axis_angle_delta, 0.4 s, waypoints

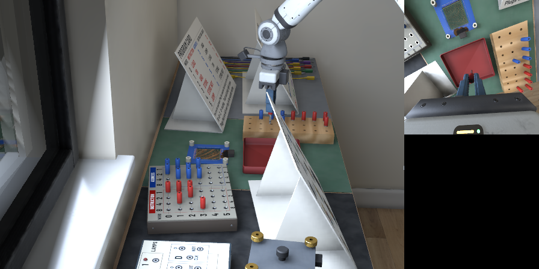R 479 -347 163, 0 -1 -100, -35 -94 1, 12. Base. Camera 703 1344 880, -1 -90 -43, -100 2 0

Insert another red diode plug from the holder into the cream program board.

position: 9.5 12.2 1.1; rotation: 0.32 -0.62 -0.72 1.0; gripper: 0.0
